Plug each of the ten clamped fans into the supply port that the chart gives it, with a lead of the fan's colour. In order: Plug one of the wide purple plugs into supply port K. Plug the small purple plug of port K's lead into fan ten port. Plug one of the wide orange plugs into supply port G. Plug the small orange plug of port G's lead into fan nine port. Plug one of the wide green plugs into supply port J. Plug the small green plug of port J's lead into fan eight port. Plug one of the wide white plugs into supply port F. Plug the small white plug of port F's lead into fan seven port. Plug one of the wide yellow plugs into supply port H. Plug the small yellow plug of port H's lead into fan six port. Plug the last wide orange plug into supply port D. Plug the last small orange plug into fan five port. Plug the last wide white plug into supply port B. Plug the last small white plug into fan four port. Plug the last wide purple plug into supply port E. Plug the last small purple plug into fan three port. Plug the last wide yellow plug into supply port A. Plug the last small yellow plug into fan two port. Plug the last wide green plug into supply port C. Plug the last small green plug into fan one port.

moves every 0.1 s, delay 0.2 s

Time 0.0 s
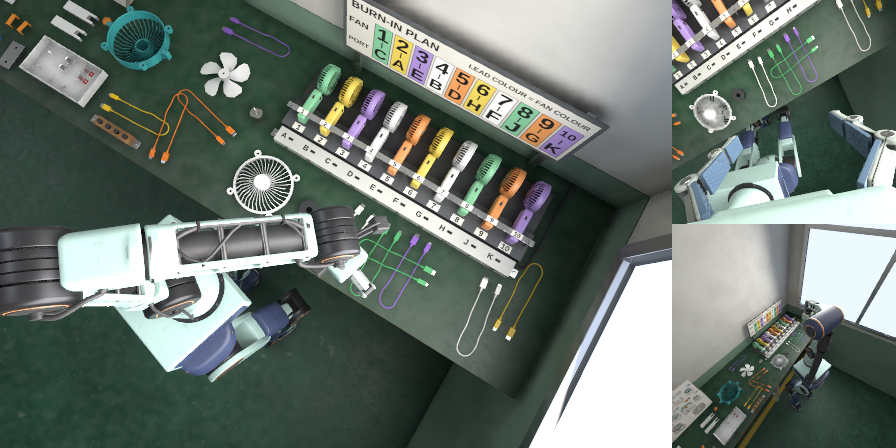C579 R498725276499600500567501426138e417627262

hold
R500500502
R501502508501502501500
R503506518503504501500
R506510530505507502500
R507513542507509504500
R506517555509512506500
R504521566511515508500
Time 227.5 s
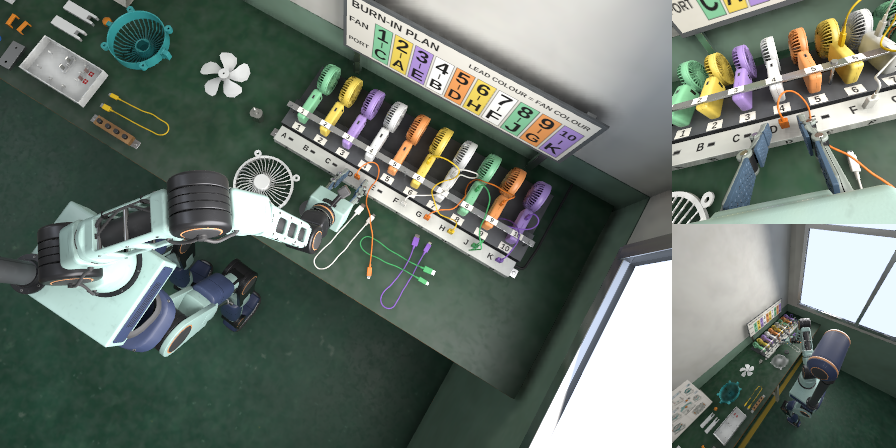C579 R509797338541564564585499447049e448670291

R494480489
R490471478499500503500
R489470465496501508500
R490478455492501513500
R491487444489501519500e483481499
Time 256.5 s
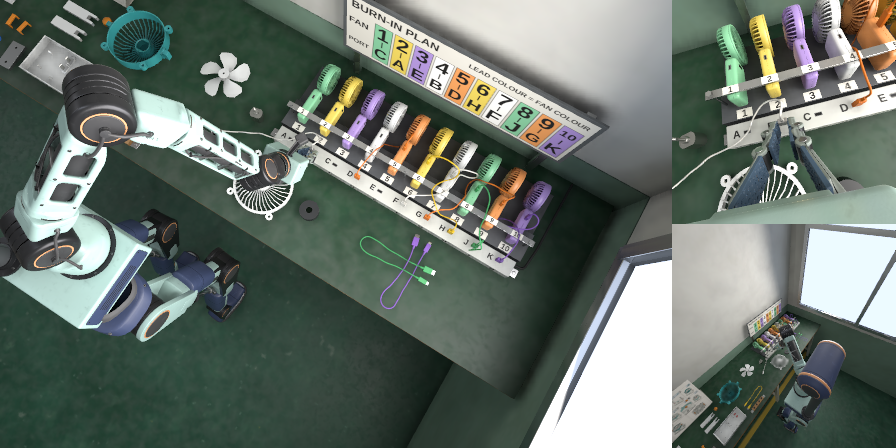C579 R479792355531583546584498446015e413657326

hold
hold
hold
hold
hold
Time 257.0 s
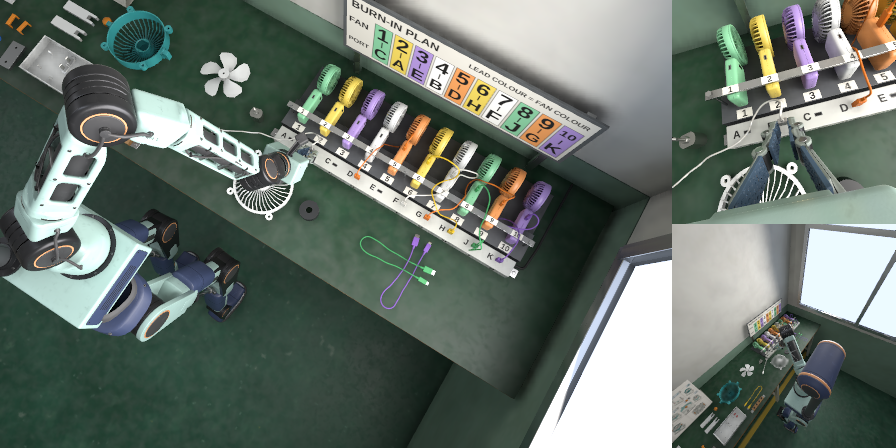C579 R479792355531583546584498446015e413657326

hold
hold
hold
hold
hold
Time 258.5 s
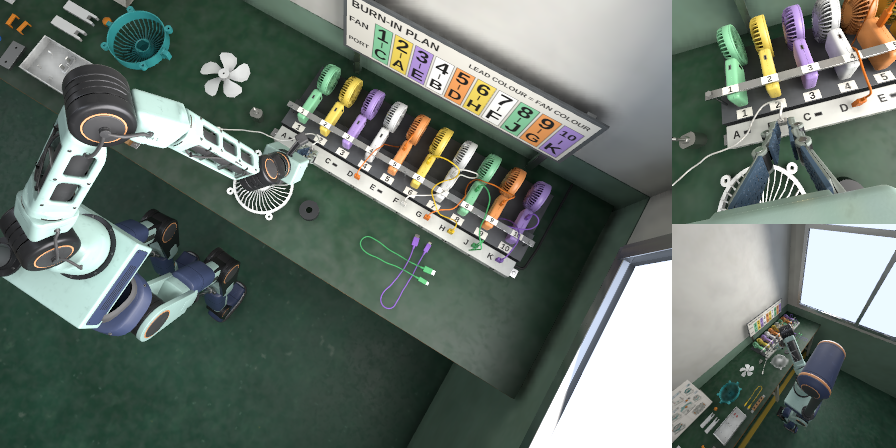C579 R479792355531583546584498446015e413657326

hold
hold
R499502502
R498504504
R499505505
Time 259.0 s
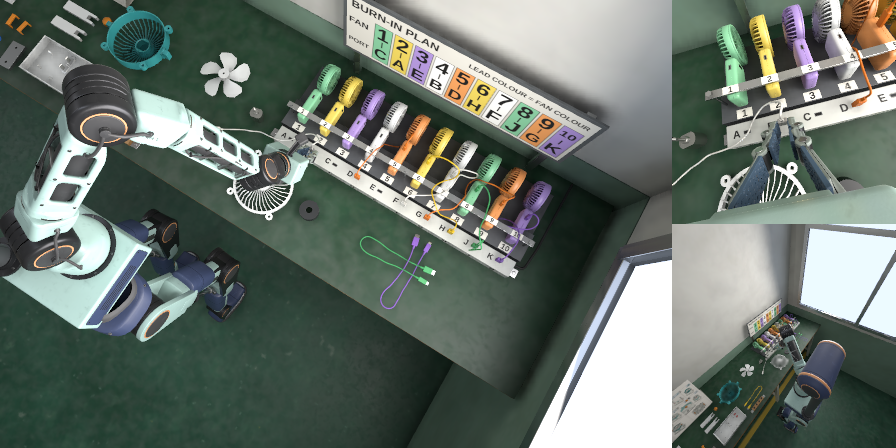C579 R479792356531583546584498446015e413657326

R501505504
R501504501
R500504499
R499507499
R499510500
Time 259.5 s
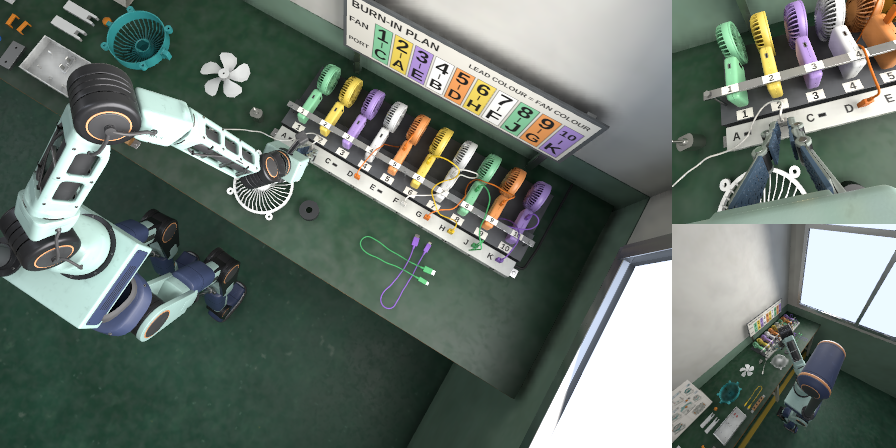C579 R479794357531583546584498446015e414659327

R500512499
R500514500
hold
hold
R500504499
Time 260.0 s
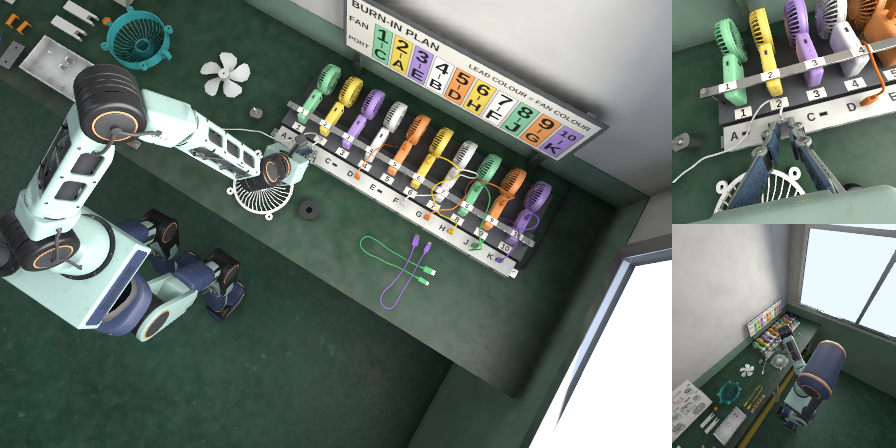C579 R479796357532582547584498446015e415661328

R500499500
R500498499
hold
R500498499
hold
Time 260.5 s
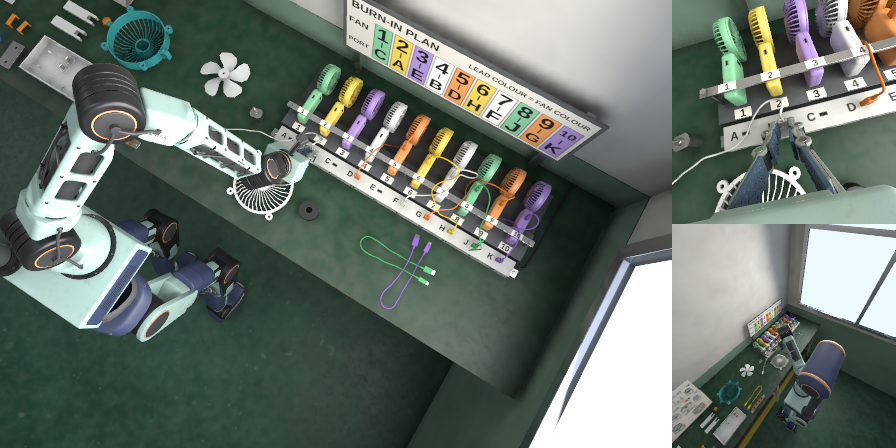C579 R479796357531583546584498446015e415660328

R500498499500500500534
hold
hold
hold
hold
hold
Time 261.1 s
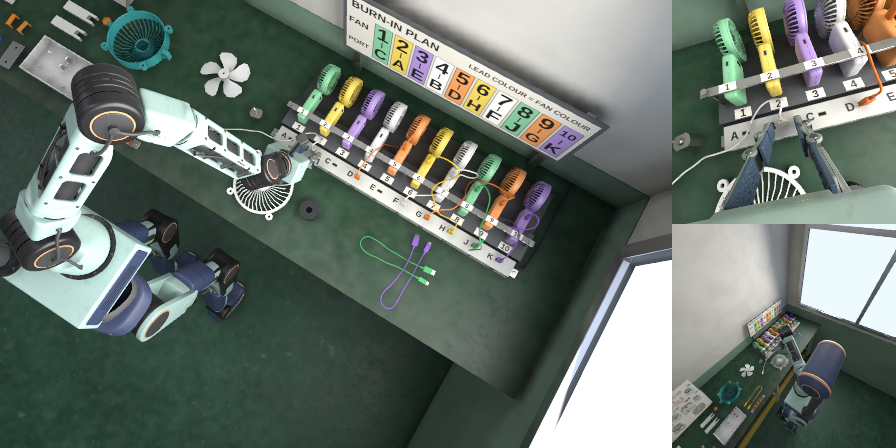C579 R479795357531583546584498446049e415660328

R499498500
R496486496
R492472492500501501500
R481466493500506508500
R470470498499511516500
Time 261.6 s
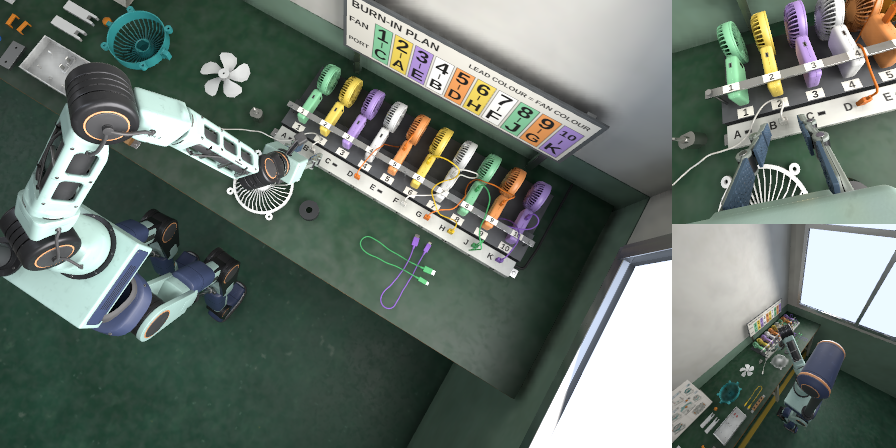C579 R477789355531583546584498446049e411655325

R463482506500515522500
R459495512502518526500
R456502516502519528500
R453503518501517529500e491505520
R453502520497515530500
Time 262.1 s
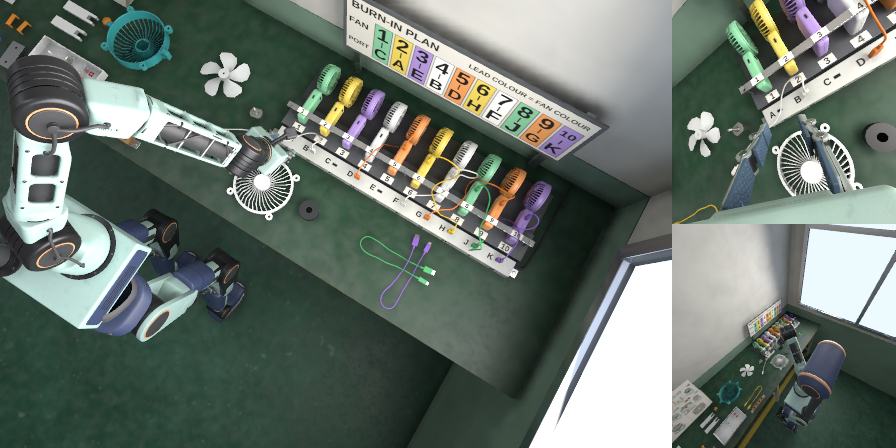C579 R458781359509591542560529425049e400647325

R456502521491512529500
R461502521485509528500
R467502520481507528500
R470502519479506529500
R471502517480507529500
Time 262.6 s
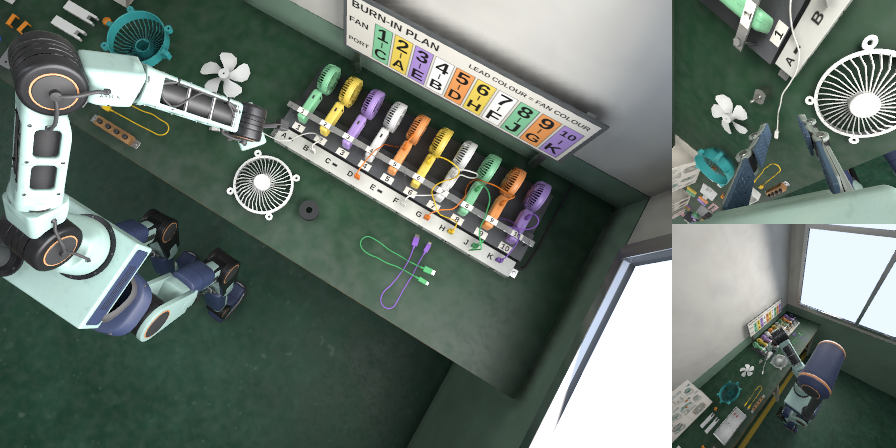C579 R436781369468591525524533409049e397655340

R471501518481508531500
R472501518483510533500
R475508516486511530500e530555514
R480518511491510524500e526551508
R486522506495507517500e520542504
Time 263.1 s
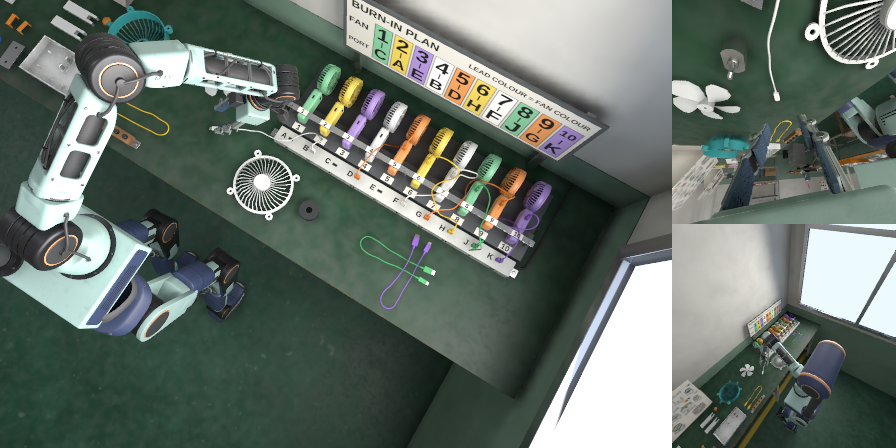C579 R422783378426567506497505400049e409680353

R495519501
R499513499
R500508499
R500504500
hold
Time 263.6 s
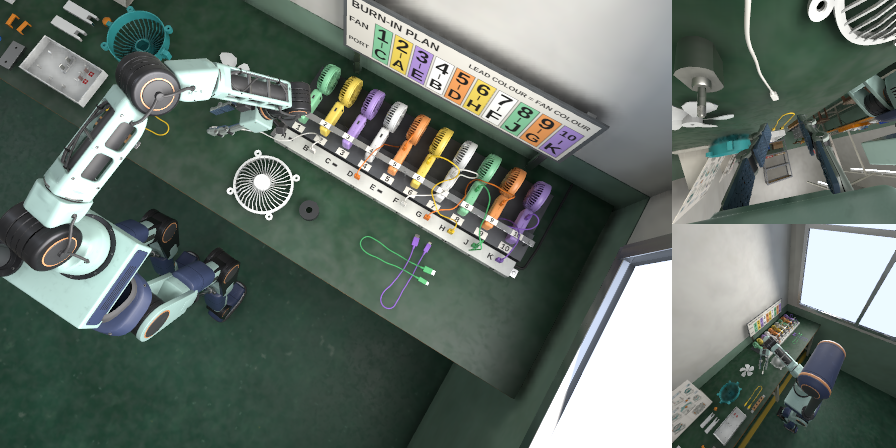C579 R418791379417555508491500400049e415693354

hold
hold
hold
R498514503500499499481
R496527506
R496529505500499499500
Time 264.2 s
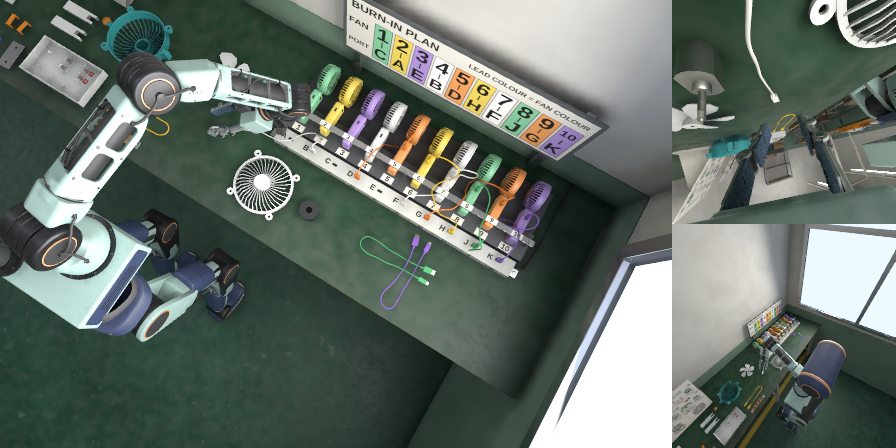C579 R418793380418556507491500400048e415694354

R498521501
R500512500500500499500
R500507500
hold
R500501500
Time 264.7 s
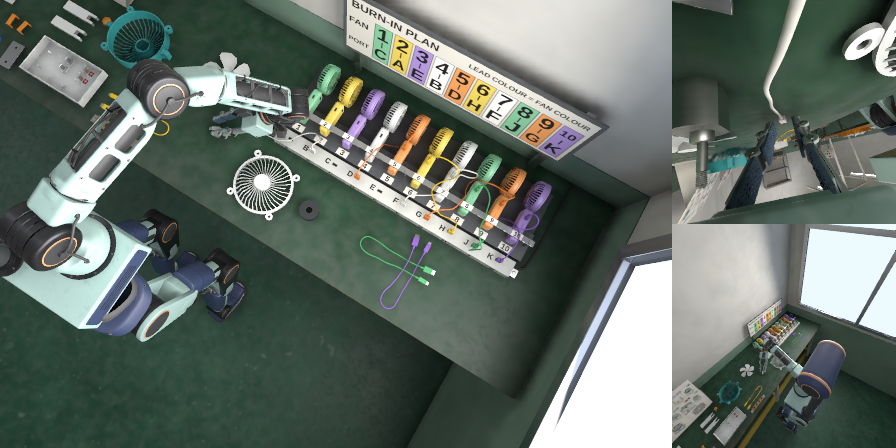C579 R417803381418557506492500400030e416701355

hold
hold
hold
R500500500500500500470
hold
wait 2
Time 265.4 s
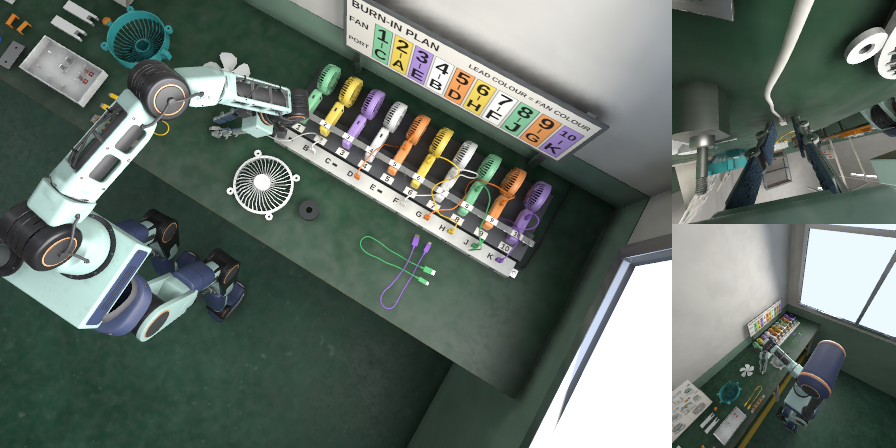C579 R417804381418557507492500400022e416701355

hold
hold
hold
hold
R500491500
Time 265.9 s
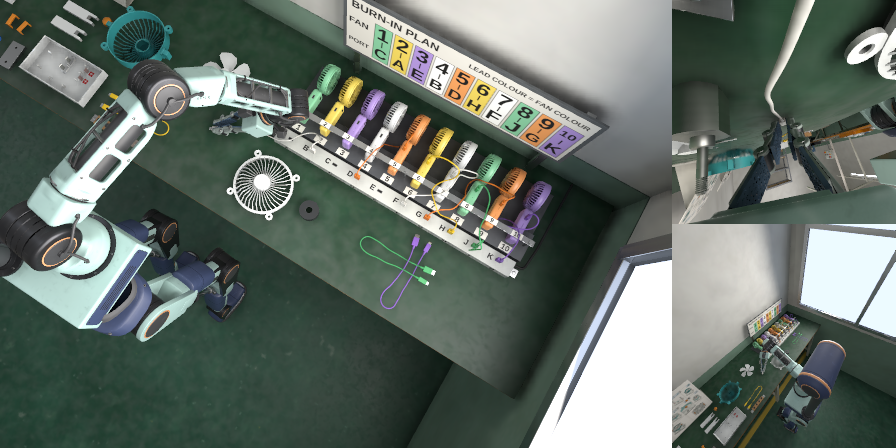C579 R417804381418557506492500400011e416701355

R501477499
R505464497500500498500
R510456496499501495500e488463497
R518453496498503491500e483458496
R528452497496504486500
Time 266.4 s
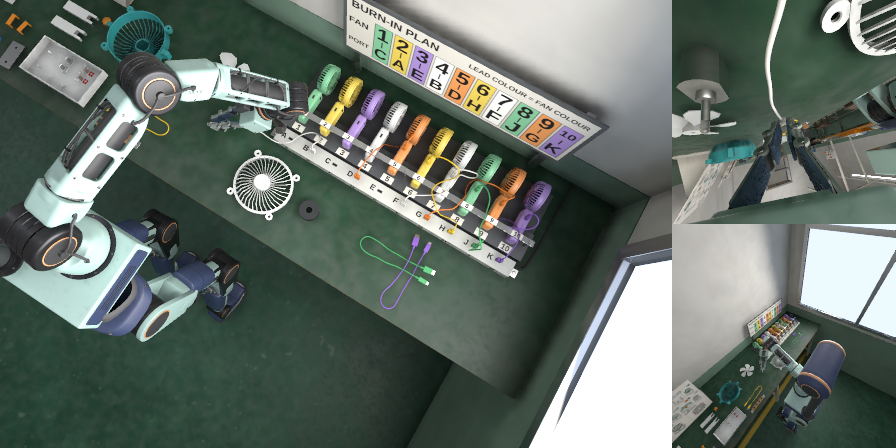C579 R419790380420560507491500400011e412689354

R536452497495505481500
R542453496494506478500
R544453496493507476500
R546453496492507476500
R545453496492506476500
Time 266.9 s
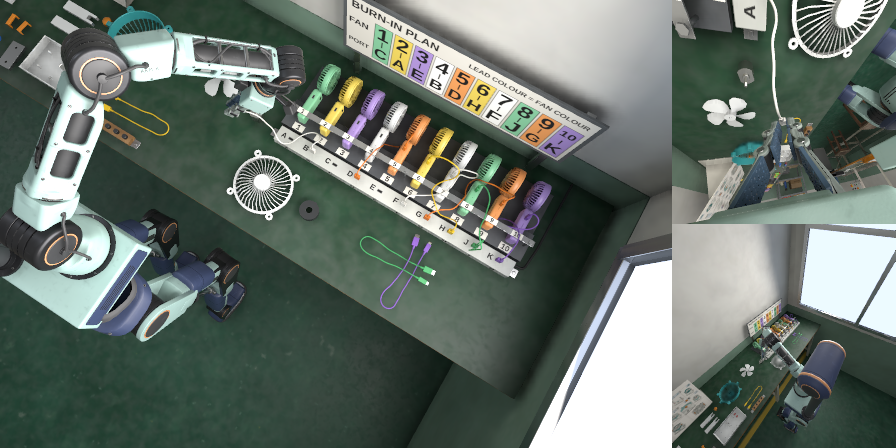C579 R439764378448585508480496402011e400665349

R545453496491506476500e477484499
R546452495490506476500e480490502
R545455496490506477500e486496504
R550458495489506477500e493502507
R553467493489506478500e501510510
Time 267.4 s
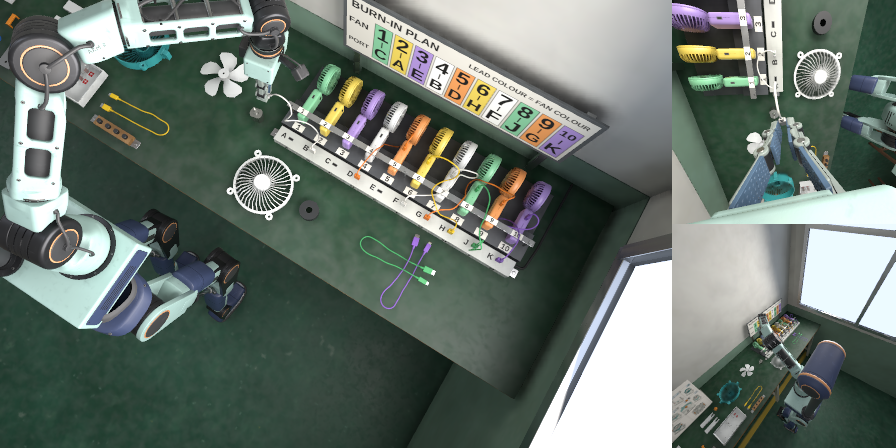C579 R463738376489599496466492406011e389657348

R559479493490505478500e509517511
R563492492492505479500e517523511
R564504491494504482500e523528510
R564516489495503484500
R563524489496503485500
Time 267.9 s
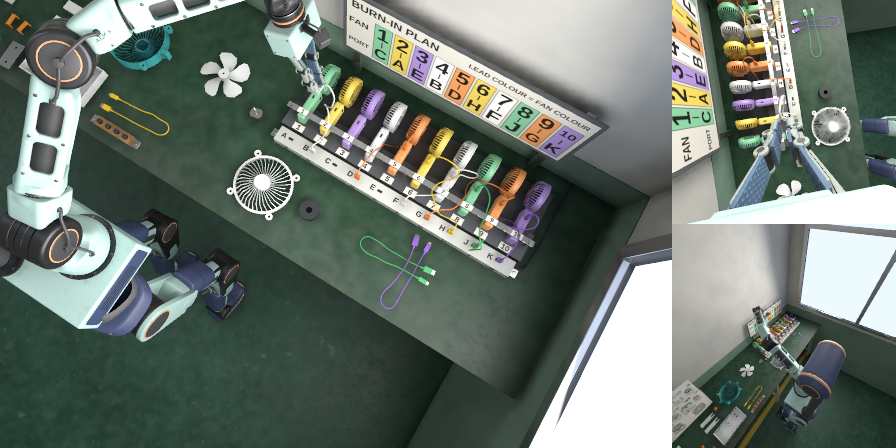C579 R495728372525595479453492412011e396667353

R560528490497503487500
R554534491498503488500
R544542494498502490500
R529546498499501492500
R513549502500500495500
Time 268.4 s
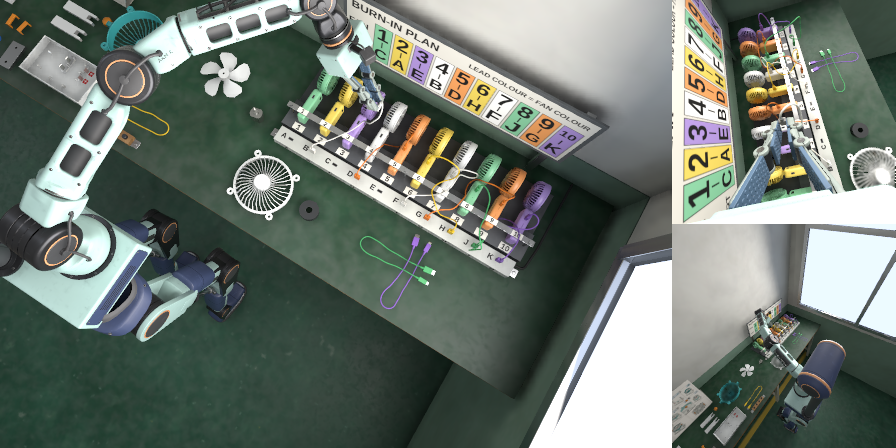C579 R524743367543585471447498415011e413686353

R501550505500500498500
R494549506
R492545505
R493540503
R496532502e495517507
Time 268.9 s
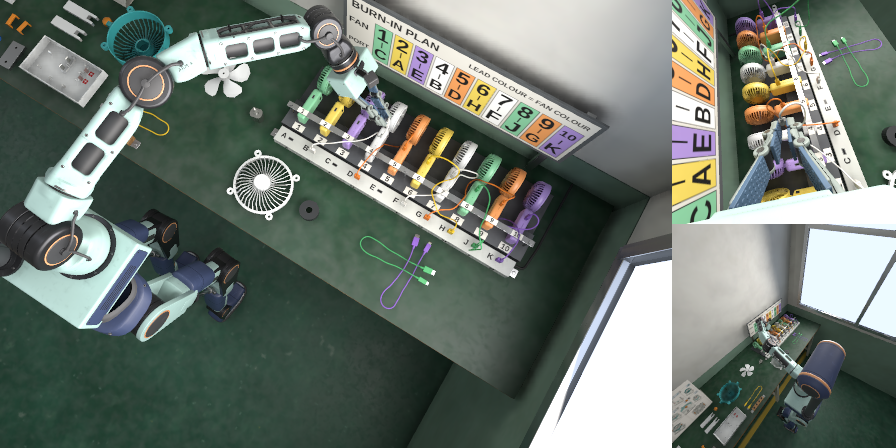C579 R526768369547583470446500416011e412697358

R497525501e498514505
R499516501
R500510500
R500506499
hold
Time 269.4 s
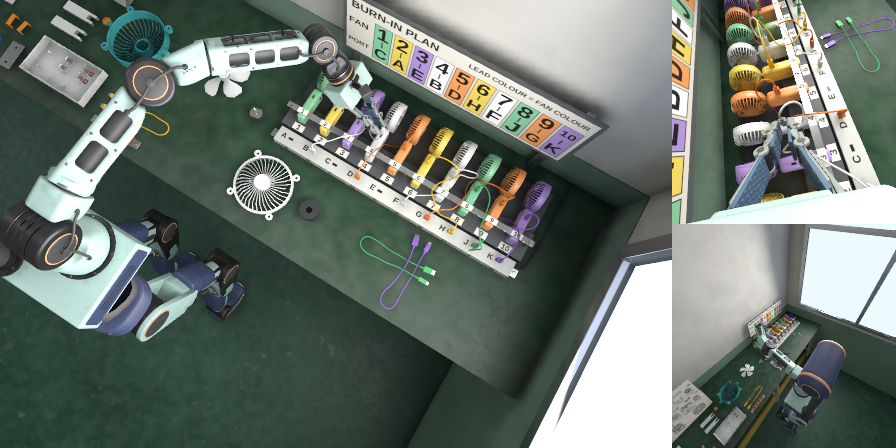C579 R525780369547583470446500416011e411704360

R500501500
hold
hold
hold
hold
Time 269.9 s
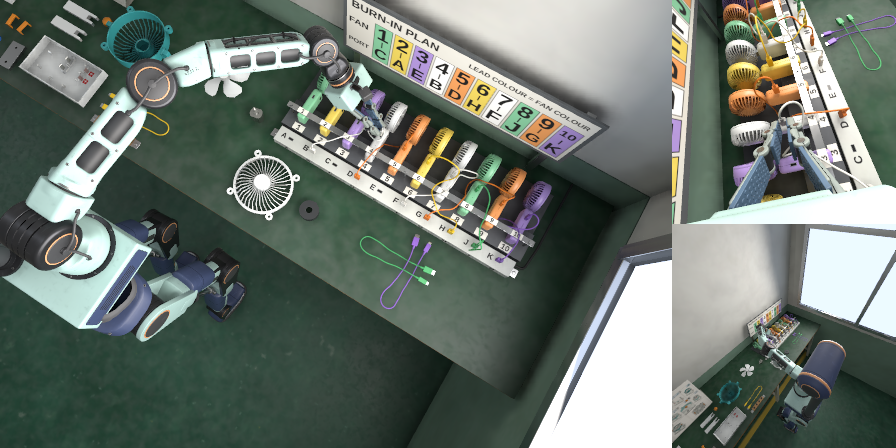C579 R525781369547583470446500416011e411704360

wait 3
R499503502499500497500
R498505502498500495500
R499506501
R502505499
R502505498
R500505500
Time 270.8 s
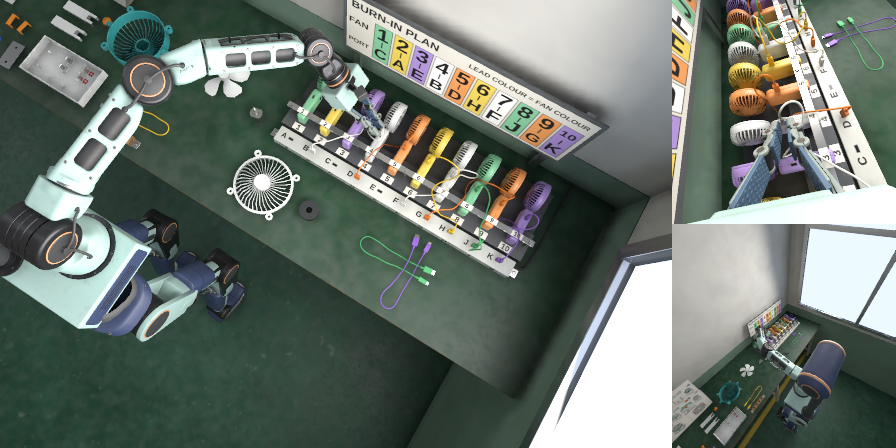C579 R525783369551580469446501416011e409706362

R500507500
R500510500
R500513500
R500514500
R500514500
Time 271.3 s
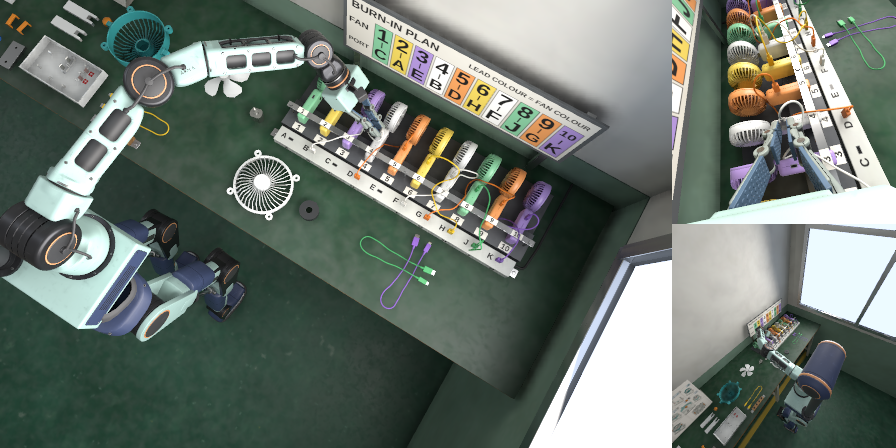C579 R524784370552580468447501415011e409707362

R500509500
R500504500
R500499499
R500498499
hold
